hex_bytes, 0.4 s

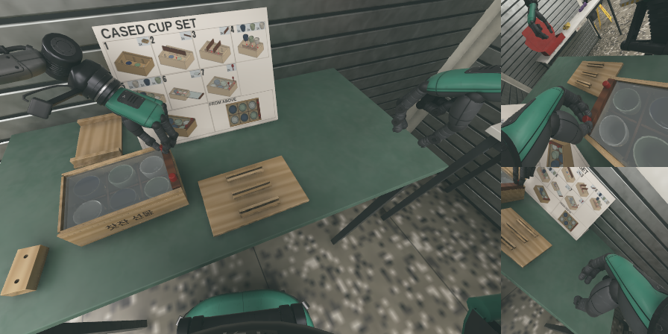R 295 255 266, -1 100 0, -51 -1 86, 30, tips 15 24 124, 24 69 125, 7 69 125, -10 40 66, -21 39 60. L -205 366 323, 9 100 -2, -98 9 15, 5, tips 16 -39 123, 23 -59 125, 5 -59 125, -9 -42 57, -20 -38 54. Base. Camera 1256, 1 81 59, 100 -2 0

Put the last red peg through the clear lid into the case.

800800800800800800B1A800800800800800800800800800800800800800800800800800800800800800ECC7FE8D485181478B82780177F8368008008008018017FA800800800
